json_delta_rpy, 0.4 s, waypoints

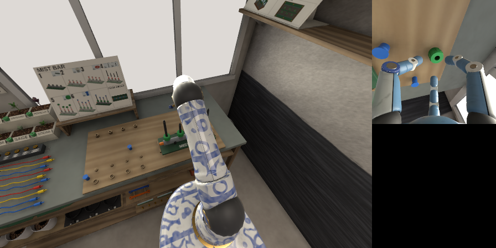R 703 -109 834, 31 -11 -94, 88 -33 33, 52, tips 0 -35 146, 30 17 147, -29 17 146. Base. Camera 14 125 1514, 62 -22 -75, -34 -94 0

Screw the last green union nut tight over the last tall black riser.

{"arm": {"position": {"x": 7.4, "y": 4.7, "z": -32.3}, "rotation": {"roll": 0.0, "pitch": 0.1, "yaw": 0.0}, "grip": 0.36, "thumb": {"thumb_x": 0.0, "thumb_y": 2.0, "thumb_z": 0.0}, "index": {"index_x": -1.0, "index_y": 0.0, "index_z": 0.0}, "middle": {"middle_x": 1.0, "middle_y": -1.0, "middle_z": 0.0}}}
